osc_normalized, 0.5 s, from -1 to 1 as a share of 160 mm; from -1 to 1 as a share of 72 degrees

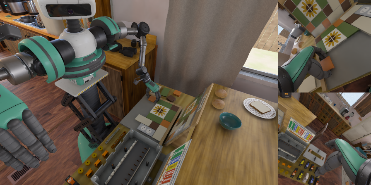R 408 -435 1291, 0 -1 -100, 100 0 0, 96, tips 15 -12 123, 21 106 124, 4 106 125, -13 107 122, -28 104 102. L 364 255 830, 3 2 -100, -100 0 -3, 53, tips 15 -12 125, 24 -80 125, 7 -80 125, -10 -43 56, -22 -42 51. Base. Camera 680 -458 1556, -39 64 -66, 85 53 2

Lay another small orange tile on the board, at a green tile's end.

[0.000, 0.000, 0.000, 0.000, 0.000, 0.000, -1.00, 0.000, 0.000, 0.000, 0.000, 0.000, 0.000, 0.000, 0.000, 0.000, 0.000, 0.000, 0.000, 0.000, 0.000, 0.000, 0.108, 0.009, 0.036, -0.002, -0.102, -0.007, -0.11, 0.000, -0.009, 0.000, 0.000, -0.008, 0.000, 0.000, -0.008, 0.000, 0.001, 0.006, 0.038, 0.006, 0.012, 0.029, 0.000, 0.000, 0.000]
